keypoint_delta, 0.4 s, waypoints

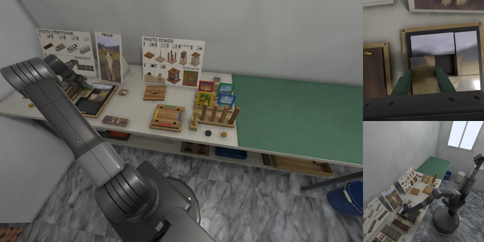R -630 585 704, 5 94 32, 99 0 -16, 48. Camera 647, 0 81 59, 100 0 0

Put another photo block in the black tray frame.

R502506500508500499492500501
